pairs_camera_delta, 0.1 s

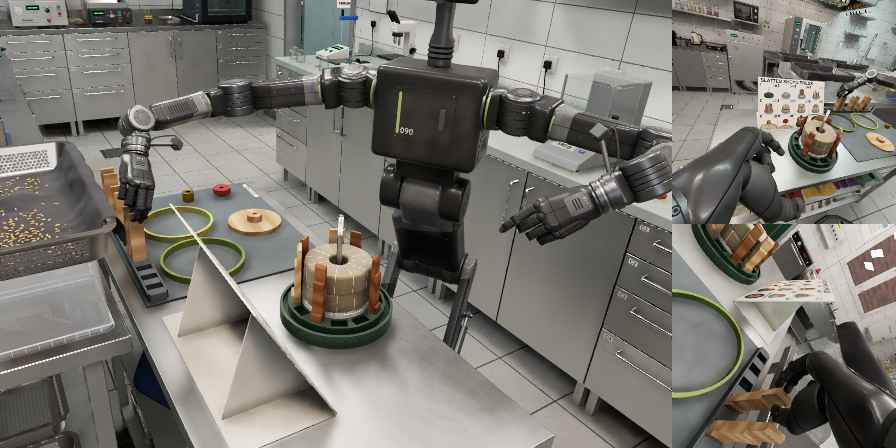R -470 -22 1310, -30 93 22, 53 35 -77, 22, tips 15 28 125, 24 65 126, 6 66 125, -10 40 66, -21 39 59. L 343 -1 1040, -43 35 83, 83 -22 52, 43, tips 15 -7 124, 15 -86 125, 6 -44 74, -10 -40 66, -22 -39 59. Base. Camera 741, 5 -89 -45

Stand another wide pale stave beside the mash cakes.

R: position x=+0 y=+4 z=+2 rotation rx=+0.0 ry=+0.0 rz=+0.3 grip=-1 thumb thumb_x=+0 thumb_y=+0 thumb_z=+0 index index_x=+0 index_y=+0 index_z=+0 middle middle_x=+0 middle_y=+0 middle_z=+0 ring ring_x=+0 ring_y=+0 ring_z=+0 little little_x=+0 little_y=+0 little_z=+0 | L: position x=+0 y=+0 z=+0 grip=-1 thumb thumb_x=+0 thumb_y=+0 thumb_z=+0 index index_x=+0 index_y=+0 index_z=+0 middle middle_x=+0 middle_y=+0 middle_z=+0 ring ring_x=+0 ring_y=+0 ring_z=+0 little little_x=+0 little_y=+0 little_z=+0 | base forward=+0 left=+0 turn_left=+0.0
